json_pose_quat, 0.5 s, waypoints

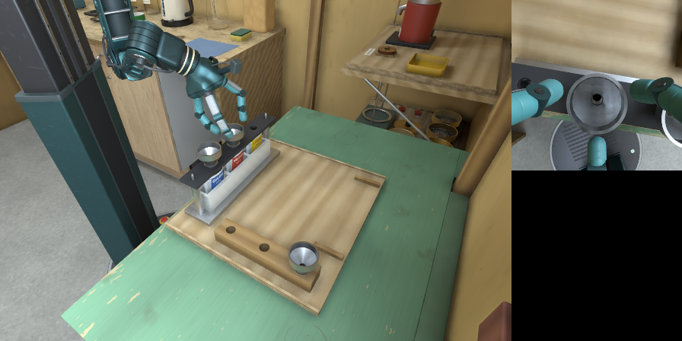R 325 -142 181, 39 -16 -91, -75 -63 -21, 65, tips 0 -42 152, 35 20 152, -34 20 152. Base. Camera 415 -757 560, -4 76 -64, 100 2 -3
{"arm": {"position": [0.325, -0.142, 0.181], "rotation": [0.016, -0.877, 0.431, -0.213], "gripper": 0.065, "thumb": [0.000, -0.042, 0.152], "index": [0.035, 0.020, 0.152], "middle": [-0.034, 0.020, 0.152]}, "base": [0.000, 0.000, 0.000]}

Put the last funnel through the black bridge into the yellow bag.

{"arm": {"position": [0.335, -0.162, 0.231], "rotation": [0.013, -0.872, 0.441, -0.214], "gripper": 0.083, "thumb": [0.000, -0.050, 0.153], "index": [0.043, 0.025, 0.152], "middle": [-0.043, 0.025, 0.153]}}
